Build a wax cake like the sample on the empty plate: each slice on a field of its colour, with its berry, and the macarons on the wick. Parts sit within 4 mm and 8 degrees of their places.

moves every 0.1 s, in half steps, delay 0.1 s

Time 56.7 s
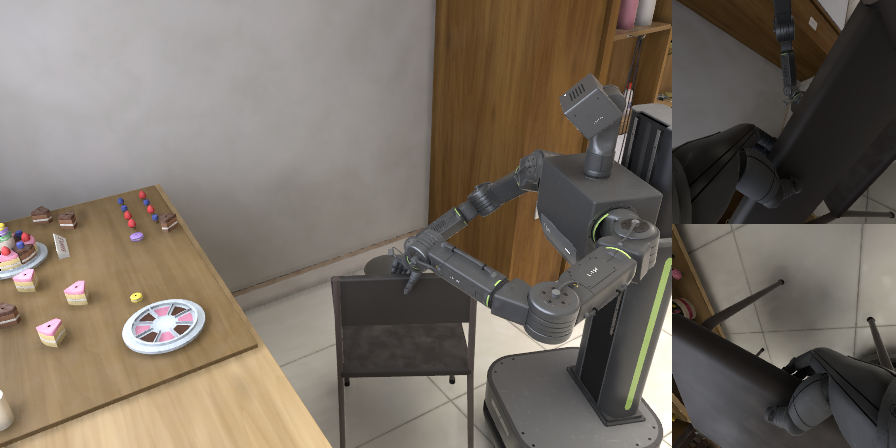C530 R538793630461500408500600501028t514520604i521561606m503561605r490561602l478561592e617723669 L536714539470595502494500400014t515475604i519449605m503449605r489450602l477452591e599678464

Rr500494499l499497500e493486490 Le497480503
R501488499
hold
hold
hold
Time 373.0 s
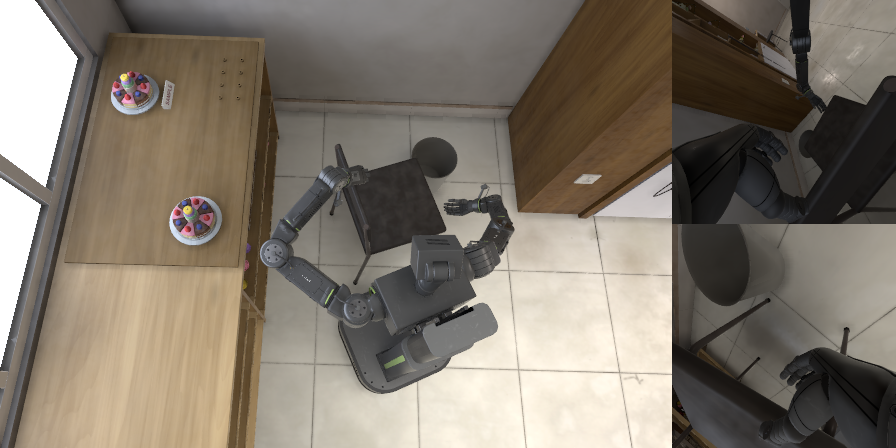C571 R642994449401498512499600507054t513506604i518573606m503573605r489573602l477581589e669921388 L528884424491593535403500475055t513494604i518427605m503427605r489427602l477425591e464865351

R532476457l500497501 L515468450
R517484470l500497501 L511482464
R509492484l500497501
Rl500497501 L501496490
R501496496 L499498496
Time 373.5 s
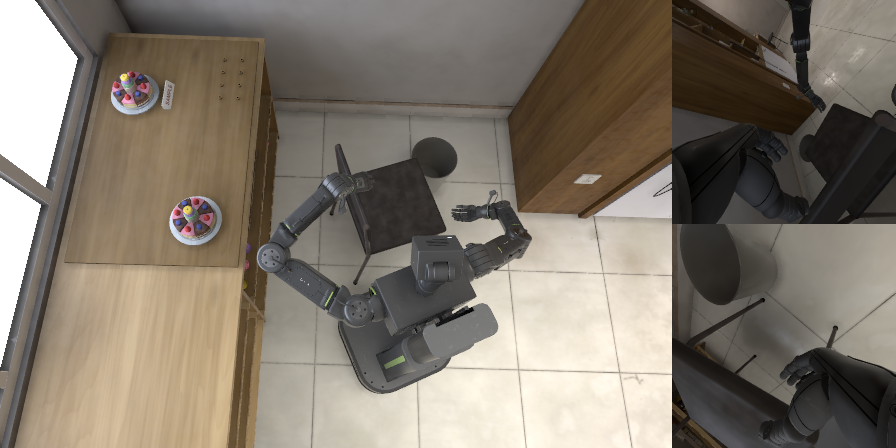C571 R646991444401498511499600507054t513506604i518573606m503573605r489573602l477576591e677917382 L530880417491593535403500475055t513494604i518427605m503427605r489427602l477425591e463863348

hold
R499498498
hold
hold
hold
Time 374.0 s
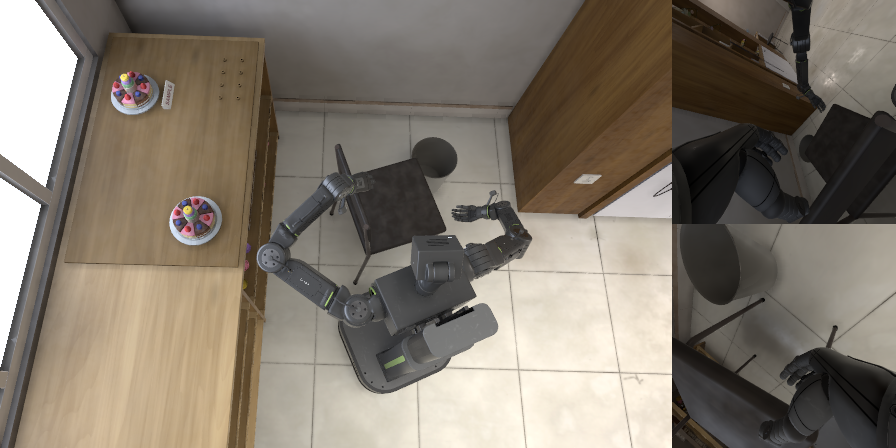C571 R646991443401498511499600507054t513506604i518573606m503573605r489573602l477575591e677917382 L530880417491593535403500475055t513494604i518427605m503427605r489427602l477425591e463863348

hold
hold
hold
hold
hold
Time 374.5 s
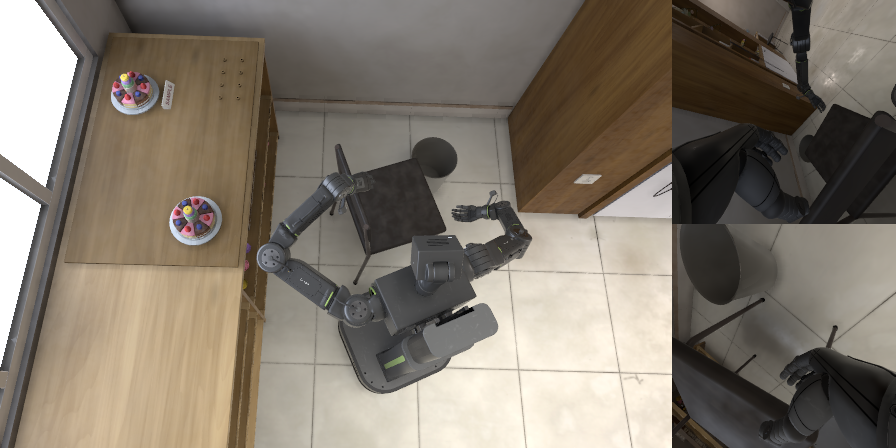C571 R646991443401498511499600507054t513506604i518573606m503573605r489573602l477575591e677917382 L530880417491593535403500475055t513494604i518427605m503427605r489427602l477425591e463863348

done
